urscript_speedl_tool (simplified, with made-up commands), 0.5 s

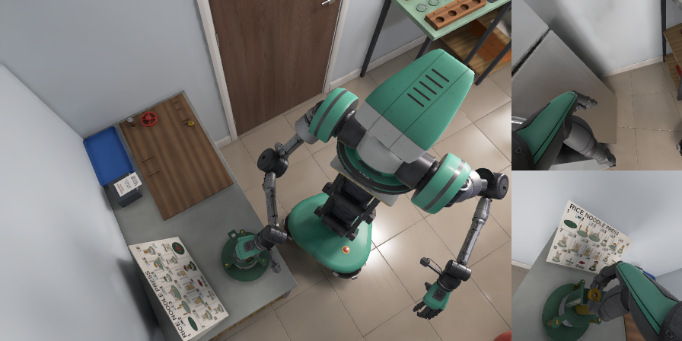R -99 1327 211, -1 100 0, -98 -1 -22, 19, tips 15 29 124, 24 63 125, 6 65 125, -10 43 56, -22 42 51. L 571 1489 70, 0 100 2, 49 -2 87, 96, tips 15 12 123, 21 -101 126, 4 -106 126, -13 -107 122, -28 -104 102. Base. Camera 1609, -5 92 39, 100 5 0

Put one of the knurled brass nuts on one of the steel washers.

right: speedl(in_tool([-0.001, 0.002, -0.002, 0.00, 0.01, -1.28]), a=5)
right: rq_move(182)
right: set_thumb([-0.002, -0.024, 0.004])
right: set_index([0.002, 0.017, 0.002])
right: set_middle([0.000, 0.018, 0.003])
right: set_ring([0.000, 0.000, 0.000])
right: set_little([0.000, 0.000, 0.000])
left: speedl(in_tool([0.000, 0.000, 0.000, 0.00, 0.00, 0.00]), a=5)
left: rq_move(0)
left: set_thumb([0.000, 0.000, 0.000])
left: set_index([0.000, 0.000, 0.000])
left: set_middle([0.000, 0.000, 0.000])
left: set_ring([0.000, 0.000, 0.000])
left: set_little([0.000, 0.000, 0.000])
set_base([0.000, 0.000, 0.000])
